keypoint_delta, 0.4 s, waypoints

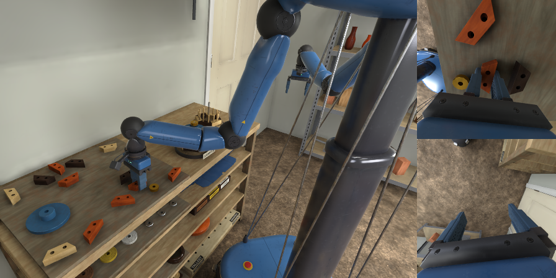R 535 438 1371, 0 100 0, -97 0 26, 94. L -219 586 683, 0 100 0, -76 0 65, 25. Base. Camera 613, 3 49 87, 100 -5 0

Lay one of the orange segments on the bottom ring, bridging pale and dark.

R500500500 L500487500519501484482501517 B500500500
